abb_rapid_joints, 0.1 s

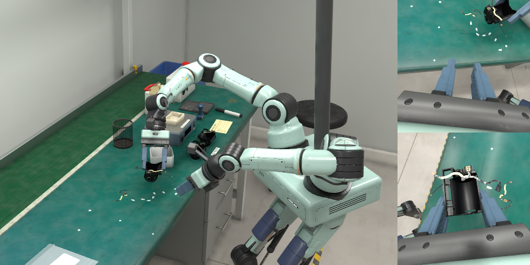R joints 58 50 76 99 135 -45 -47, 439 -155 865, 27 59 -76, 92 -39 2, 55. L joints 54 46 80 111 122 -34 -17, 422 69 909, 36 -61 -71, -86 -51 0, 30. Torso joints 279. Camera 985 1323 1774, -39 -81 -44, -91 41 4
T_ROB_R: MoveAbsJ [57.7,50.3,76.2,99.4,134.6,-44.9,-47.1], vmax, fine, tool0;
T_ROB_R: g_MoveTo 55.3;
T_ROB_L: MoveAbsJ [53.7,46.2,80.3,111.1,121.7,-34.2,-16.7], vmax, fine, tool0;
T_ROB_L: g_MoveTo 30.0;
Set_torso [278.6];

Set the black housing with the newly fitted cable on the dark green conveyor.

T_ROB_R: MoveAbsJ [59.7,37.7,69.9,108.4,132.1,-27.2,-23.8], vmax, fine, tool0;
T_ROB_R: g_MoveTo 49.6;
T_ROB_L: MoveAbsJ [53.7,46.1,80.3,111.1,121.7,-34.1,-16.7], vmax, fine, tool0;
